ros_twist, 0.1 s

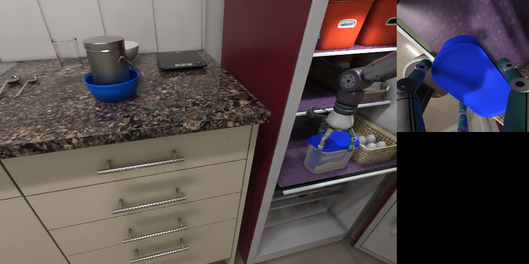R 516 73 710, -1 0 -100, 32 -95 0, 108, tips 0 -60 124, 56 32 123, -50 29 124. Camera 45 652 1162, 80 -20 -56, -24 -97 0

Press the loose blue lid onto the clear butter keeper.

twist: {linear: {x: 0.000, y: 0.005, z: 0.005}, angular: {x: 0.00, y: 0.00, z: 0.00}}
gripper: {position: 0.109}
thumb: {thumb_x: 0.000, thumb_y: -0.010, thumb_z: -0.010}
index: {index_x: 0.000, index_y: 0.000, index_z: 0.000}
middle: {middle_x: 0.000, middle_y: 0.000, middle_z: 0.000}
